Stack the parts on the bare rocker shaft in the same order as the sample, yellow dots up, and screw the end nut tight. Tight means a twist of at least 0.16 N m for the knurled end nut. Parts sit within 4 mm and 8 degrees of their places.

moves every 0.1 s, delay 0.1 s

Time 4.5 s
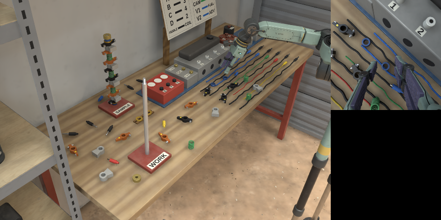C538 R579722630463593505497494600040e691675611

R499500500
hold
hold
hold
R500513499
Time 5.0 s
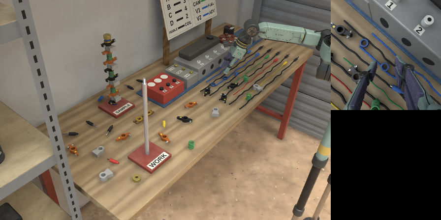C538 R579723630462592506499493600040e691675610

R499526499
R500528500
R500519500
R500509500
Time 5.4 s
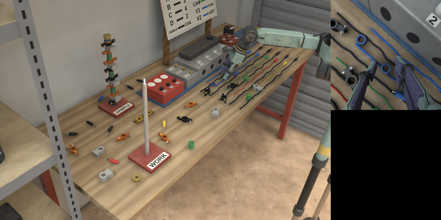C538 R579731630462592506499493600040e691679610

hold
hold
hold
R500500500500500500481
hold
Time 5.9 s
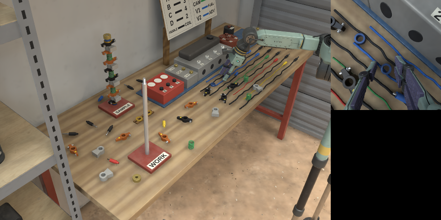C538 R579733630462592506499493600040e691680609

hold
hold
hold
hold
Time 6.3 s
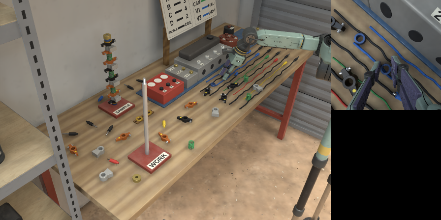C538 R579733630462592506499493600024e691680609

R500493500e501500500
R500479499500500500496e499493502
R495465490
R485456476
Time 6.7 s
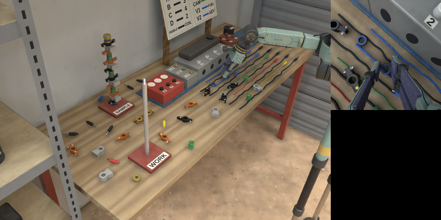C538 R579727630462592506499493600024e691679610

R476456464500501499500
R471459458
R468461456500500500500
R467464457500499500500
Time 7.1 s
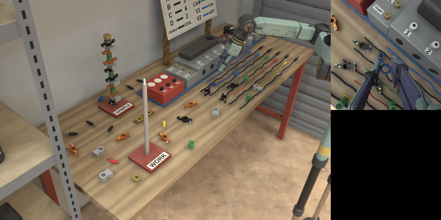C538 R569710615463593507500493600024e682669614

R466465455
R465466455500498500500
R466467456
R465467456499498500500e450479498
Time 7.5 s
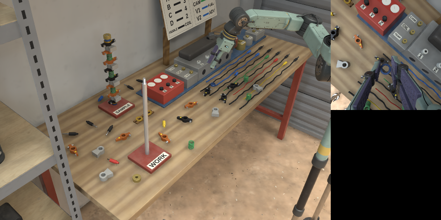C538 R555695597463593506498492600024e665658617

R464468455499497500500
R464469455500497500500
R464469455
R464469454500498500500
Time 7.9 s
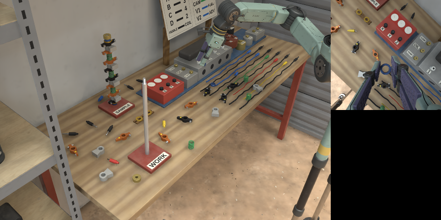C538 R540682578464593505494493600024e644648615

R464470453500497500500
R465471452500497501500
R466471453500497501500
R465471451500497501500
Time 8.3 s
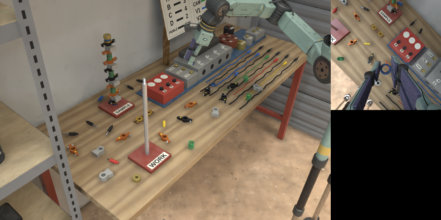C538 R525670559464593504491493599024e623638606

R465472451500497500500e456484464
R466473450500498501500
R467474450500498501500
R467474449500498501500
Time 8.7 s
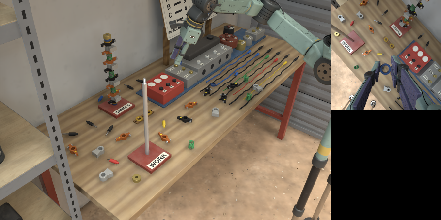C538 R511658538464593502487493599024e604630591

R468475449500498501500
R468476446
R470478446500499502500
R471478446500499502500
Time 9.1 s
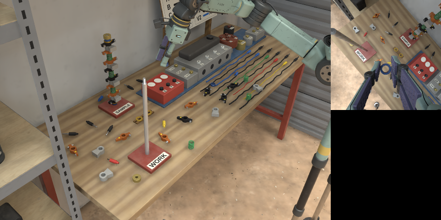C538 R498648517464593501485493599024e589624569

R472480446
R473482444
R477487449500500502500
R483493462
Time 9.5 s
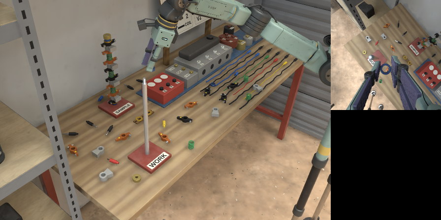C538 R487640494464593500484494599024e580620540

R489497478
hold
R498501499
hold
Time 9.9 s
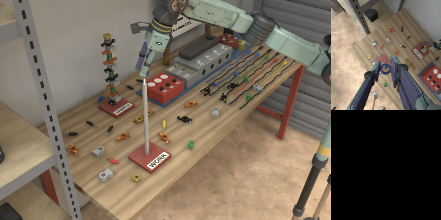C538 R483639486462593501485493599024e579620522

R500500500
hold
hold
R499512501
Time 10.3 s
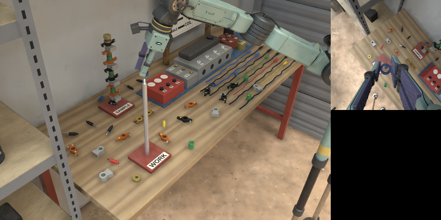C538 R483639486462593501485493599024e579620523

R499523501
R499528501500500500500
R499525500500499502500
R500523501499499508500
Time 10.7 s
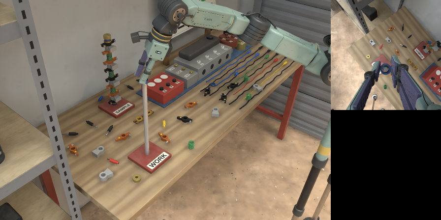C538 R483647486462592501485493599024e578623529

R502523501497499514500
R503526501496499518500e506513558
R503529501496498520500
R503538501497498515500
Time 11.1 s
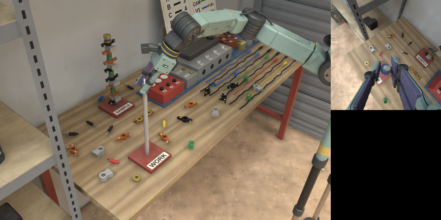C538 R483657486443582498485492599024e579627548

R502550501498499507500
R501560500
R501562500
R501560500
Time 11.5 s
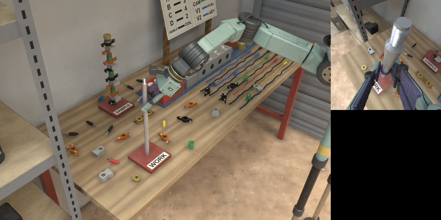C538 R484678486435576495484493599024e580636560

R501562500
R501562500
R501560500
R501562500
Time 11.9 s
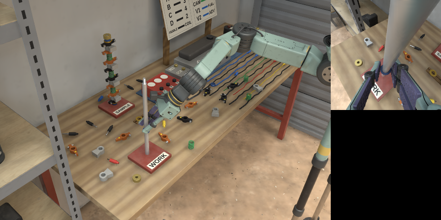C538 R484703486435576495484493599024e577647562

R501562500
R501550500
R501533500
R501516500
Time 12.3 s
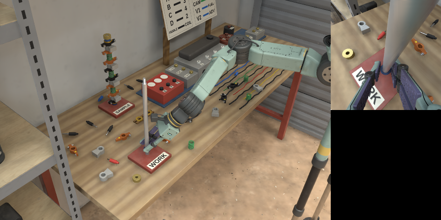C538 R484725486435576495484493599024e576660561

hold
hold
R500500500500500500500
hold
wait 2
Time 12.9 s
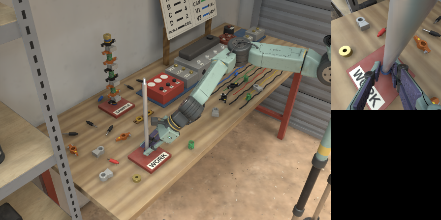C538 R484728486435576495484493599023e576663561

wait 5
R500500500500500500522
hold
hold
hold
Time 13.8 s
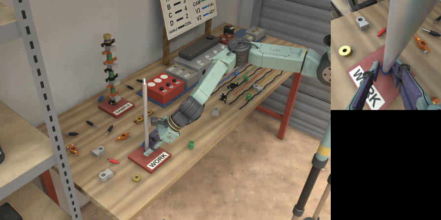C538 R484728486435576495484493599032e576663561

hold
hold
R502497500
R509488501
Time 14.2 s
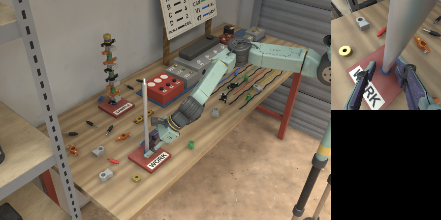C538 R484728486435576495484493599046e576663561

R519480504500499499500
R533479510501496497500
R538484518501492495500
R526485528502489492500
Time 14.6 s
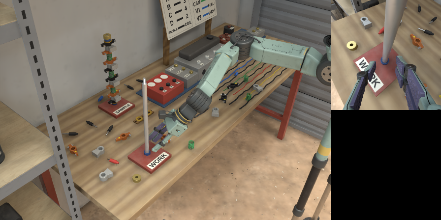C538 R494721489437578493481493598046e578658566

R509484537502486490500
R497484543503486490500
R492486549503487491500
R490490550502487493500
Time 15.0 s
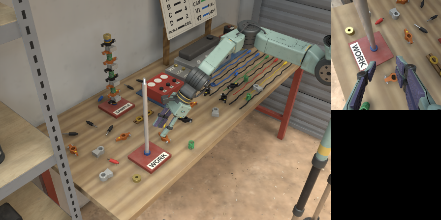C538 R498715504449585486462493592046e587652579

R488494552502487494500
R486499553502488495500
R485502551503488496500
R483506551503487496500
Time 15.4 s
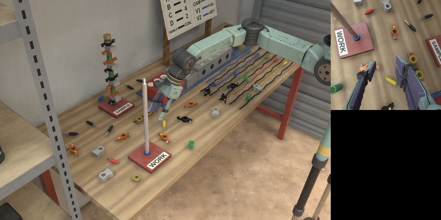C538 R492713525459589480446494584046e593653587

R482510550503487497500
R480514550502486497500
R482518542502487498500
R485519530502489498500
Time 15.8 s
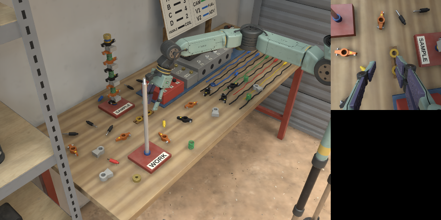C538 R485717546468592475431495572046e592659587

R491516518502492499500
R496510508502495500500
hold
hold
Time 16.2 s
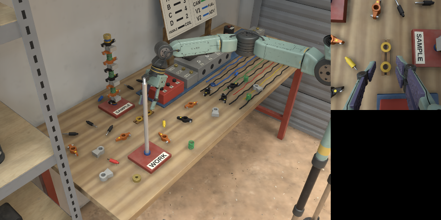C538 R482723553472592474424495564046e588664582

hold
R499512501
R498524501500501500500
R499526500
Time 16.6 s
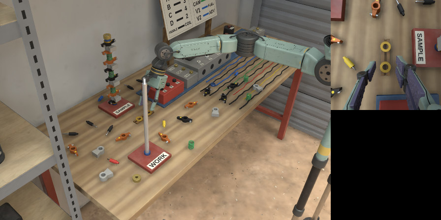C538 R482726553472593475424494564046e588664582

R499519500
R500509500
hold
hold
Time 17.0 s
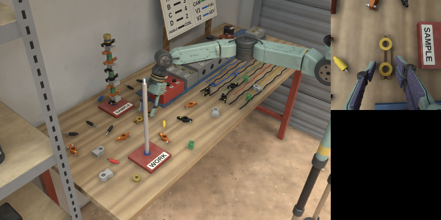C538 R481732553472593475424495565046e588668581

R500500501
R500500501500500500482
hold
hold
hold
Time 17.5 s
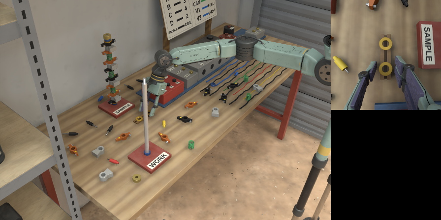C538 R481732553472593475424495565038e588668581

hold
hold
R500498500500500500496
R500486499
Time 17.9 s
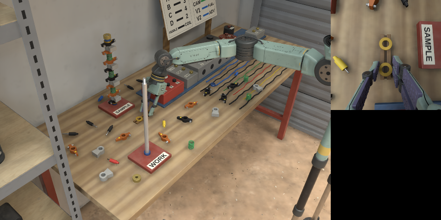C538 R481732553472593475424495565030e588668581

R501471497500502500500
R504455488500506500500
R507448478499510501500
R509443470499513501500
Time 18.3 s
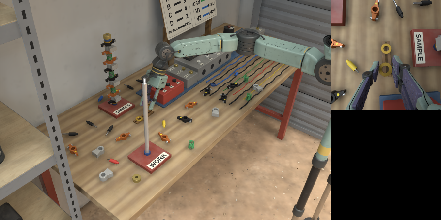C538 R482719550470592476428494569030e589663583

R509444469498515501500
R508444468498516501500
R507444468499516501500
R505444469499516500500
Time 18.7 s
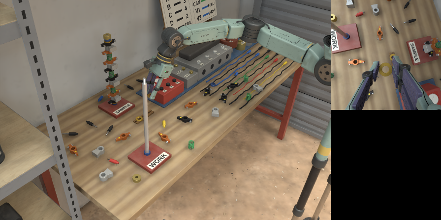C538 R486696537463591482445494583030e591648584

R504443469499516500500
R502443469500515500500
R501444468500514500500
R498447466500513500500e487480465
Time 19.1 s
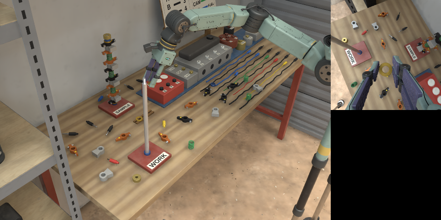C538 R487672524460591490464495593030e590633576

R497449463500511499500e482490459
R495453459501509498500e480493450
R494456454501507498500
R493461449501505499500
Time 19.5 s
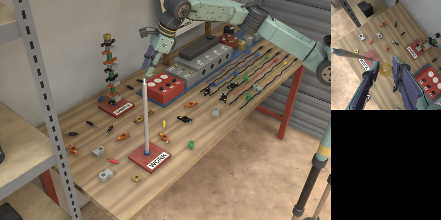C538 R486652509461592496479495598030e583626560

R493468448501503499500
R495480455501502499500
R496491465500502500500
R497498483500502501500
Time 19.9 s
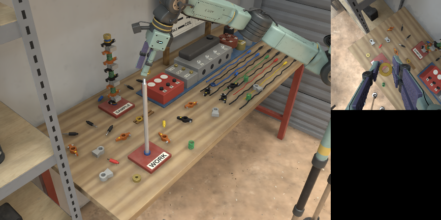C538 R484641489463593499483495598030e579621531

R498500494
R500500499500500500500
hold
R500500500
R499502500
R498512501
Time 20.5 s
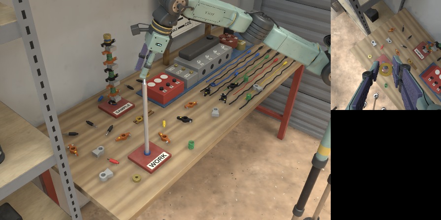C538 R483640486462593499484495599030e579621525

R498523501
R499528501
R500526500499500501500
R500524500499500507500
